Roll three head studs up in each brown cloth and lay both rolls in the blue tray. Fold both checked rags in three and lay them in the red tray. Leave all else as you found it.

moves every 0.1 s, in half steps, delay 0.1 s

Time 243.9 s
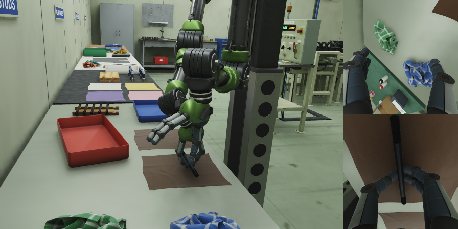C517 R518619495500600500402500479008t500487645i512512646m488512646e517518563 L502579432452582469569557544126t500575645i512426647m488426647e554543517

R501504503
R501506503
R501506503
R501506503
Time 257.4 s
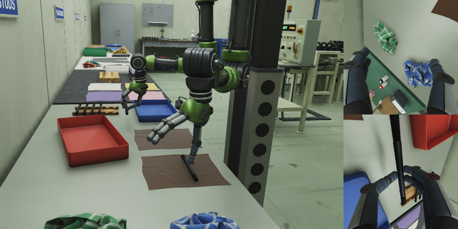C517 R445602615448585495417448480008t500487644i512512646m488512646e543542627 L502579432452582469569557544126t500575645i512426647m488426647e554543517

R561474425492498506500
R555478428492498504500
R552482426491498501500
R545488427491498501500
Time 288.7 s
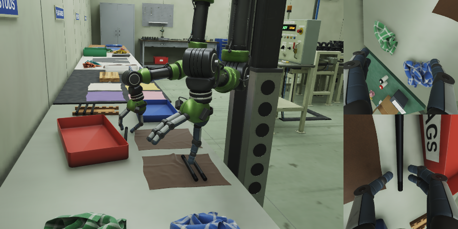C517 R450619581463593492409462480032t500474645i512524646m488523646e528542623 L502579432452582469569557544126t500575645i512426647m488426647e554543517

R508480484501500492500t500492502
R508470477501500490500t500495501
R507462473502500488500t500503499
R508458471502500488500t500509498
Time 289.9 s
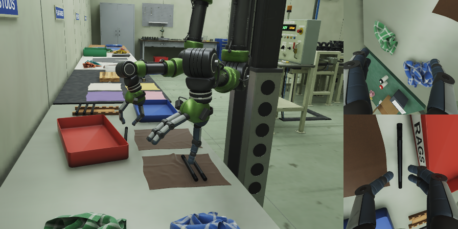C517 R453608573475597495405475480031t500475645i512523646m488523646e522542619 L502579432452582469569557544126t500575645i512426647m488426647e554543517

hold
Rt500497501i500503501m500503501
Rt500484504i500516504m500516504
Rt500469504i500529504m500529504
Rt500460500i500542500m500542500
Rt500465496i500532497m500532497
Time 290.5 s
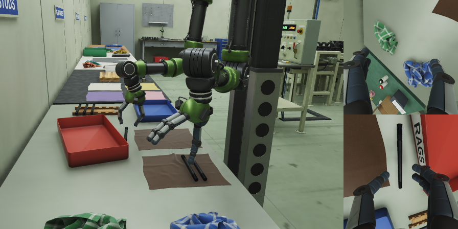C517 R453607573475597495405475480074t500453650i512544651m488544651e522542619 L502579432452582469569557544126t500575645i512426647m488426647e554543517

Ri500522496m500523496
Ri500510497
Rm500505498
Ri500501499m500500499
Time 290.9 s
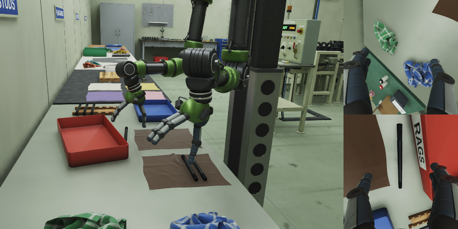C517 R453607573475597495405475480126t500426646i512572648m488573647e522542619 L502579432452582469569557544126t500575645i512426647m488426647e554543517

Rt500509500i500492500m500491500
Rt500512500i500489500m500489500
Rt500511500i500489500m500489500
Rt500511499i500490499m500490499
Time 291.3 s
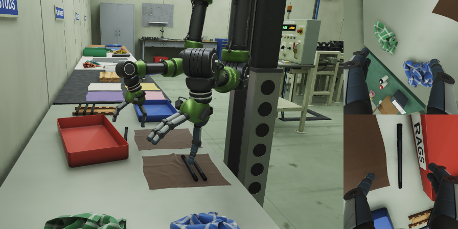C517 R453607573475597495405475480108t500437646i512562647m488562647e522542619 L502579432452582469569557544126t500575645i512426647m488426647e554543517

Rt500511499i500490499m500490499
Rt500511500i500489500m500489500
Rt500512499i500488500m500488500
Rt500513494i500488495m500488495
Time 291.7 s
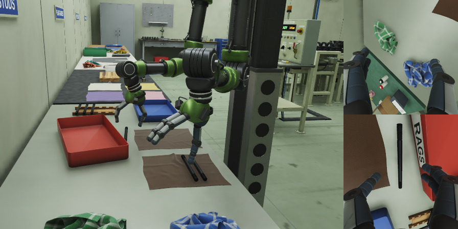C517 R453607573475597495405475480086t500448645i512551647m488551647e522542619 L502579432452582469569557544126t500575645i512426647m488426647e554543517

Rt500513490i500488491m500488491
Rt500513486i500487485m500487485
Rt500511489i500489488m500489488
Rt500511494i500489493m500489493
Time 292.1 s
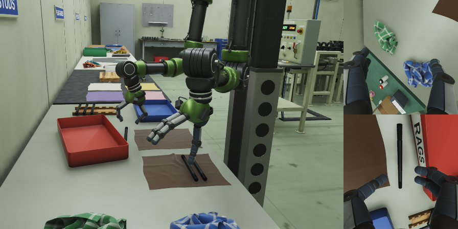C517 R453607573475597495405475480047t500467632i512532633m488532633e522542619 L502579432452582469569557544126t500575645i512426647m488426647e554543517

Rt500510498i500490498m500490498
Rt500506500i500495500m500495500
Rt500505500i500495500m500495500
Rt500502499i500498499m500498499
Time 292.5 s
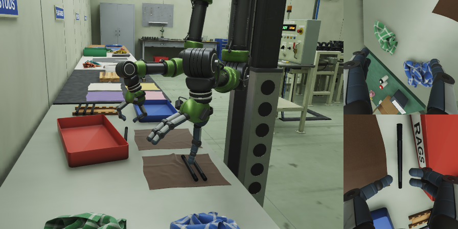C517 R453607573475597495405475480030t500476630i512524631m488524631e522542619 L502579432452582469569557544126t500575645i512426647m488426647e554543517

Rt500507496i500495498m500495498
Rt500503499i500498500m500498500
Rt500505498i500496499m500496499
Rt500500501i500499500m500499500
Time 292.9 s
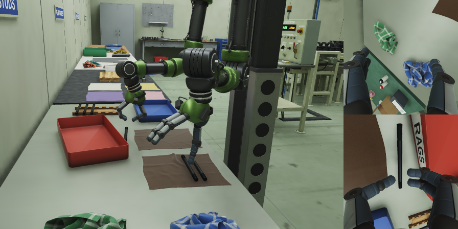C517 R453607573475597495405475480020t500482627i512519630m488519630e522542619 L502579432452582469569557544126t500575645i512426647m488426647e554543517

Rt500497502i500500501m500500501
Ri500501501m500501501
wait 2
R500504500
R498508499501500498500
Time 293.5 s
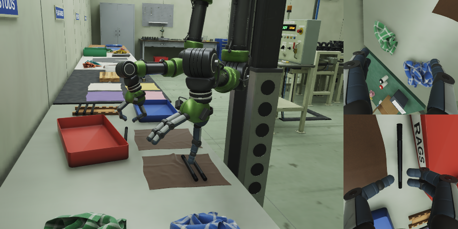C517 R453607573475597495405475480023t500479630i512520630m488520630e522542619 L502579432452582469569557544126t500575645i512426647m488426647e554543517

R496514499500502494500
R494518498501504492500
R494522498501506490500
R494524498501506490500
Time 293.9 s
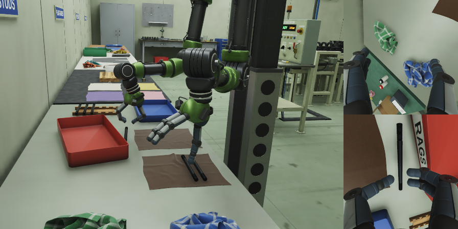C517 R452610572479598496404478481024t500479630i512520630m488520630e519541618 L502579432452582469569557544126t500575645i512426647m488426647e554543517

R494524498501506490500
R494524498501506490500
R494522498501506490500
R494520498501504490500
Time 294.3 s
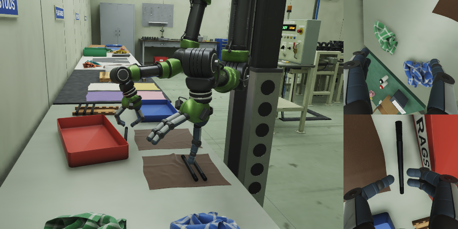C517 R451614572484599497403483484024t500479630i512520630m488520630e516541616 L502579432452582469569557544126t500575645i512426647m488426647e554543517

R494520498503504491500
R494518498503506491500
R496516499503506492500
R498512499500504494500
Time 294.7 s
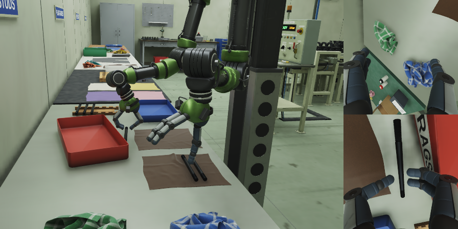C517 R450617571489599499402489486024t500479630i512520630m488520630e511540613 L502579432452582469569557544126t500575645i512426647m488426647e554543517

hold
R501504503
hold
hold
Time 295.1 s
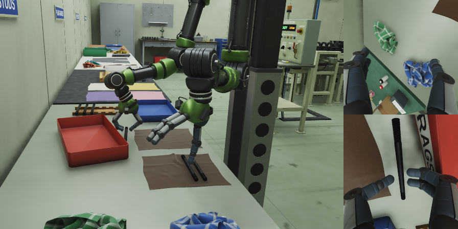C517 R450618571491600499401491487024t500479630i512520630m488520630e509539612 L502579432452582469569557544126t500575645i512426647m488426647e554543517

hold
R502502501t500502499i500499500m500499500
R502506501t500504498i500497499m500497499
R504512501501498503500t500501500i500499500m500499500
R504516501
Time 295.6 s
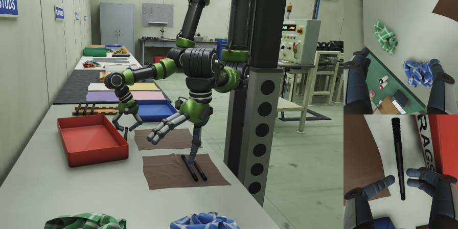C517 R450619571491600499401491487020t500481628i512518630m488518630e509539612 L502579432452582469569557544126t500575645i512426647m488426647e554543517

R506518502t500499501
R503518503500498500500
R503516503
R503516503499498497500
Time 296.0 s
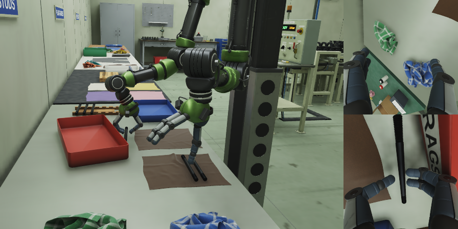C517 R450622571490600499401490486021t500480629i512518630m488518630e509539612 L502579432452582469569557544126t500575645i512426647m488426647e554543517

R503512503500500494500
R504506501501500492500
R506502502502500488500
R506500502502500488500
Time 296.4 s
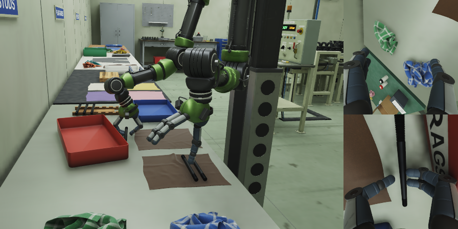C517 R450624571493600499401493486021t500480629i512518630m488518630e507538611 L502579432452582469569557544126t500575645i512426647m488426647e554543517

R506500502501500490500
R506500502501500492500
hold
R505500504
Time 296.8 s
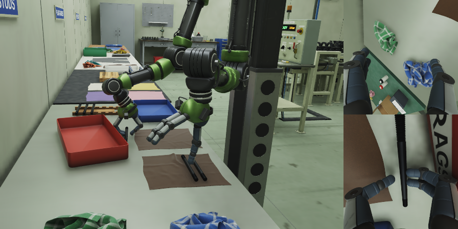C517 R451624571499600500401499486021t500480629i512518630m488518630e505538610 L502579432452582469569557544126t500575645i512426647m488426647e554543517

R503500503501500498500
Ri500500501
hold
hold
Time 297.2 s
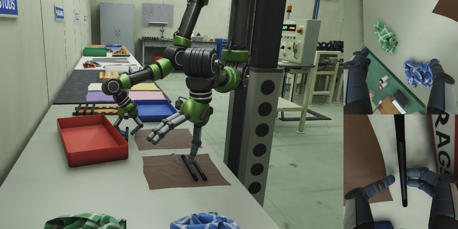C517 R452624572500600500401500486021t500480629i512519631m488518630e504537610 L502579432452582469569557544126t500575645i512426647m488426647e554543517

hold
Ri500500499
R502500501
hold
R502502501
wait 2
R501500503
R501500503
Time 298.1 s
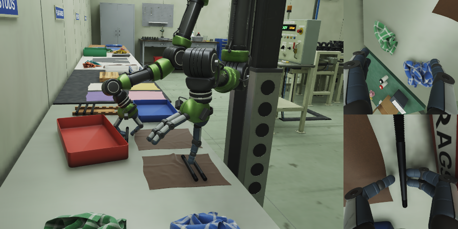C517 R452625572500600500401500486021t500480629i512519630m488518630e504537609 L502579432452582469569557544126t500575645i512426647m488426647e554543517

hold
hold
hold
R502500501
R502502501
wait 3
R501500503
hold
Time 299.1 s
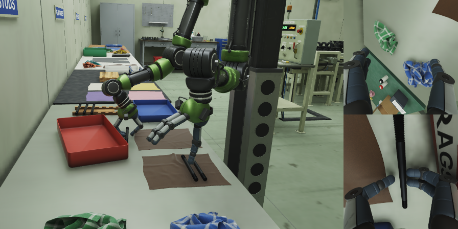C517 R452625571500600500401500486021t500480629i512519630m488518630e504537609 L502579432452582469569557544126t500575645i512426647m488426647e554543517

R501502503
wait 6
Rt500500501
hold
hold
Rt500505500i500495500m500495500
hold
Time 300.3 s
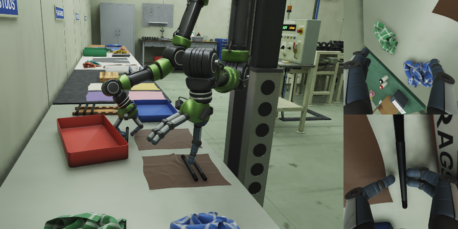C517 R452625571500600500401500486021t500481629i512519630m488518630e503537609 L502579432452582469569557544126t500575645i512426647m488426647e554543517

Rt500505500i500501500m500501500
Rt500504500i500503500m500502500
Rt500504500
Rt500504500i500501500m500501500
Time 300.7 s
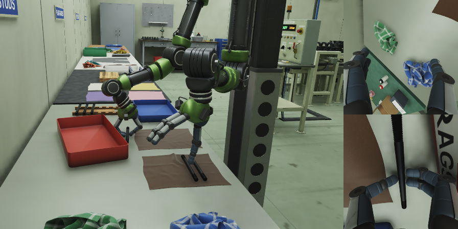C517 R452625572500600500401500486014t500487629i512518630m488517631e503537609 L502579432452582469569557544126t500575645i512426647m488426647e554543517

Rt500500499i500498500m500499500
Rt500501499i500497499m500497499
Rt500503498i500495498m500495498
hold
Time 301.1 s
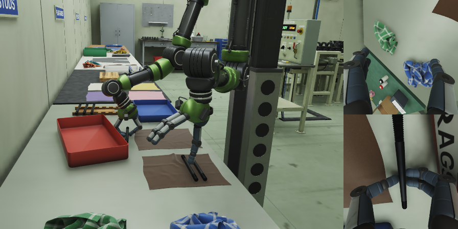C517 R451625572500600500401500486011t500488628i512517630m488516630e503537609 L502579432452582469569557544126t500575645i512426647m488426647e554543517

Rt500504498
R502502501i500497499m500496499
hold
hold
R501502503
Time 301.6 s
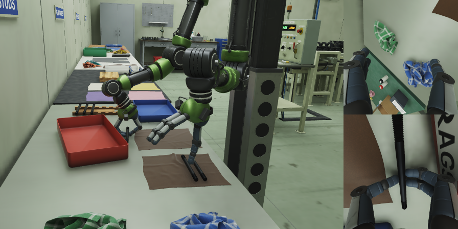C517 R452625571500600500401500486010t500489628i512516630m488516630e503537609 L502579432452582469569557544126t500575645i512426647m488426647e554543517

hold
hold
hold
hold
R501500503
hold
R501502503
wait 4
R501500503
hold
hold
hold
R502496501
R502492501
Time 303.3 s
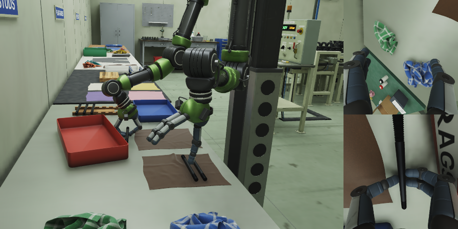C517 R451625572500600500401500486010t500489628i512516630m488516630e503537609 L502579432452582469569557544126t500575645i512426647m488426647e554543517

R502488501
R502484501
R504480501499500502500t500503499i500497499m500496498
R505480504499500504500i500497499
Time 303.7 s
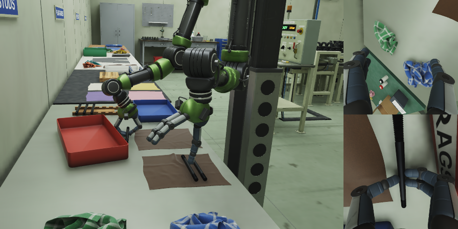C517 R452624571500600500401500486008t500490628i512516630m488515630e504537609 L502579432452582469569557544126t500575645i512426647m488426647e554543517

R507486504t500502500i500497500
Rt500502500i500497500m500498500
Rm500498500
Rt500502502i500497501m500497502
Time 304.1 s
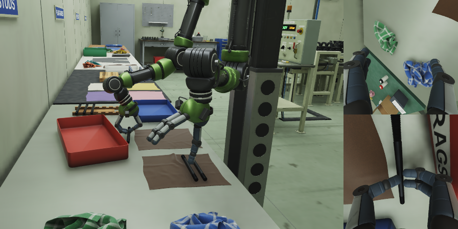C517 R452622572499600500401499486002t500493627i512512629m488511629e506538611 L502579432452582469569557544126t500575645i512426647m488426647e554543517

R500498500i500497502m500497502
Rt500501502i500496501m500497501
R501498503i500495500m500495500
Ri500499500m500499500
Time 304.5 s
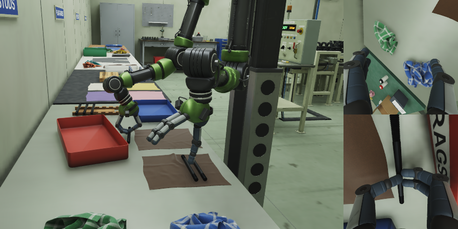C517 R452622572499600500401499486000t500495629i512509631m488508631e506538611 L502579432452582469569557544126t500575645i512426647m488426647e554543517

R503500503t500503499i500499499m500498499
Rt500505497i500497498m500497498
Rt500505497
Rt500501499i500498499m500498499
Rt500500501i500499500m500499500
Rt500500501
Rt500501500
Rt500500499
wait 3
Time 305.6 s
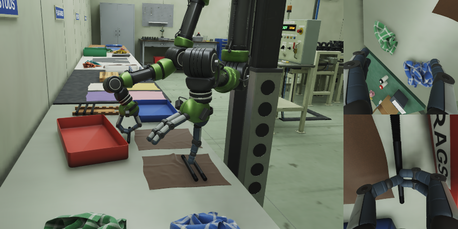C517 R452622572499600500401499486000t500496628i512506630m488506630e506538611 L502579432452582469569557544126t500575645i512426647m488426647e554543517

R504494501500500506500t500501500
R506488502499500510500
R512476502498500518500
R515466505496498524500
R519456506496498530500
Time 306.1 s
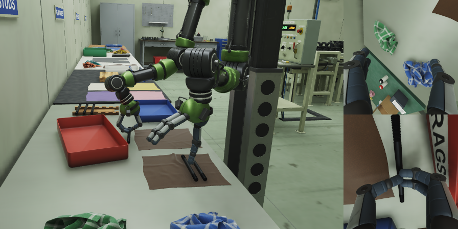C517 R453620572494600500401494486000t500496629i512506630m488506630e510539612 L502579432452582469569557544126t500575645i512426647m488426647e554543517

R521450507496500532500
R521450507495500528500
R518456508495500522500
R513470506
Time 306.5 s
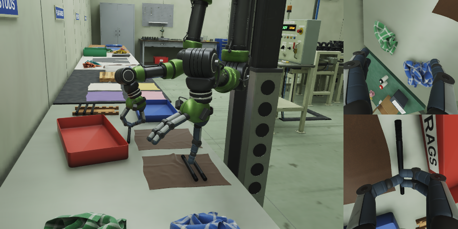C517 R455612573477597497404477486000t500496629i512506630m488506630e523542620 L502579432452582469569557544126t500575645i512426647m488426647e554543517

hold
hold
hold
hold
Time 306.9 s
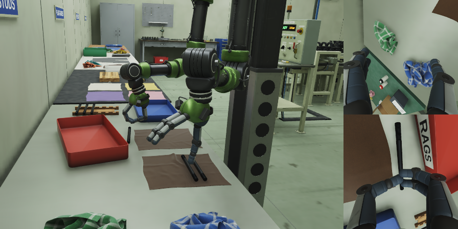C517 R456610573473596496405473486000t500496629i512506630m488506630e525542621 L502579432452582469569557544126t500575645i512426647m488426647e554543517

hold
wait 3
Rt500500501i500500501m500500501
Rt500490509i500507505m500507505
Rt500465519i500533518m500533518
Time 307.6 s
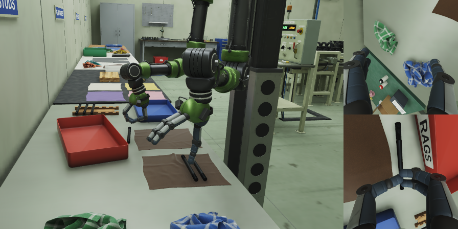C517 R456610573473596496405473486000t500495630i512506631m488506631e525542621 L502579432452582469569557544126t500575645i512426647m488426647e554543517

Rt500446518i500555518m500551518
Rt500444507i500553509m500555509
Ri500534499m500539499
Ri500517497
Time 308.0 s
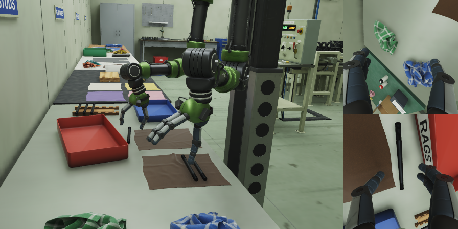C517 R456610573473596496405473486091t500445650i512555651m488553650e525542621 L502579432452582469569557544126t500575645i512426647m488426647e554543517

Rt500491498i500510498m500509498
Rm500503499
Rt500505499i500495499m500495499
Rt500512500i500489500m500488500
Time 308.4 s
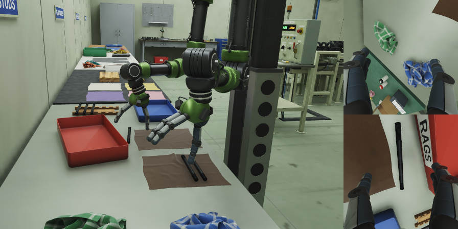C517 R456610573473596496405473486126t500425646i512573647m488574647e525542621 L502579432452582469569557544126t500575645i512426647m488426647e554543517

Rt500510499i500490499m500489499
Rt500510499i500490499m500489499
Rt500510499i500489499m500489499
Rt500511500i500488500m500488500
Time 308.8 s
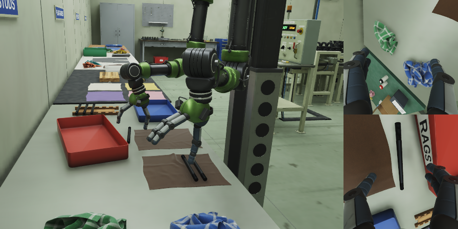C517 R456610573473596496405473486101t500440646i512559647m488558646e525542621 L502579432452582469569557544126t500575645i512426647m488426647e554543517

Rt500512500i500487500m500487500
Rt500512500i500487500m500487500
Rt500512500i500488500m500487500
Rt500512500i500488500m500488500
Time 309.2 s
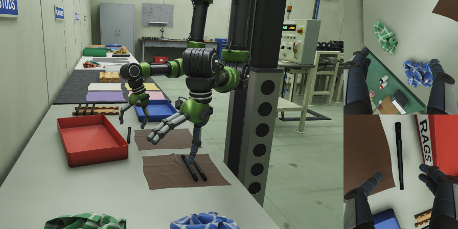C517 R456610573473596496405473486075t500452646i512545646m488545646e525542621 L502579432452582469569557544126t500575645i512426647m488426647e554543517

Rt500512500i500488500m500488500
Rt500512500i500488500m500488500
Rt500512500i500488500m500488500
Rt500512500i500488500m500488500
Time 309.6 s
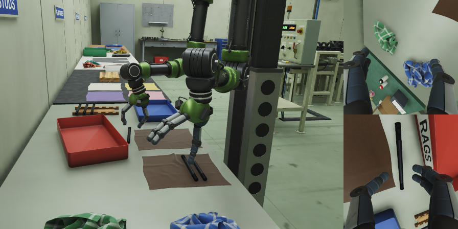C517 R456610573473596496405473486046t500467646i512531647m488530646e525542621 L502579432452582469569557544126t500575645i512426647m488426647e554543517

Rt500503500i500499500m500499500
Rt500508498i500494499m500495499
Rt500505500i500495500m500496500
Rt500507498i500494499m500494499
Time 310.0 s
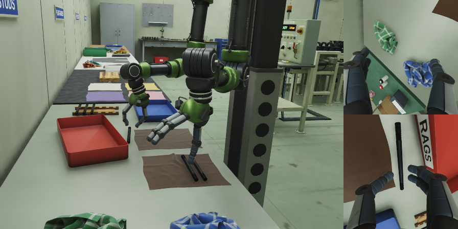C517 R456610573473596496405473486029t500477645i512523646m488522646e525542621 L502579432452582469569557544126t500575645i512426647m488426647e554543517

Rt500499501i500500501m500500501
Rt500503500i500498500m500498500
Rt500510497i500492498m500493498
Rt500501500i500499500m500499500
